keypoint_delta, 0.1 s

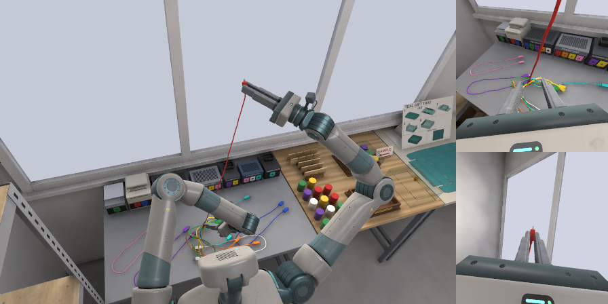R 79 521 817, -85 -19 48, 49 4 87, 12. L -35 1161 717, -56 69 46, 63 0 77, 50. Base. Camera 1348, 2 71 71, 100 -3 0

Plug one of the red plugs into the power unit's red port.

R498500500505500511494499491 L481512518493498497498499493 B500500500
